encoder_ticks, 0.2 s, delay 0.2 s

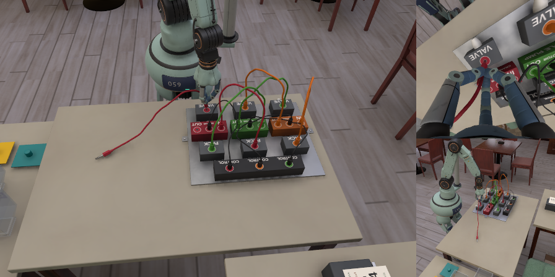R joints -25 10 139 -8 24 -6, 270 130 108, 1 0 -100, 79 61 0, 0, tips 0 -9 146, 2 1 147, -10 6 147. Torso joints 283. Base. Camera 1124 151 884, -65 -1 -76, -3 100 1
1766,2156,3632,1956,2327,1985,0,0,-9,146,2,1,147,-10,6,147,283,0,0,2048

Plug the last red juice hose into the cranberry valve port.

1770,2191,3632,1953,2297,1987,21,0,10,134,-22,-13,125,17,-10,127,283,0,0,2048
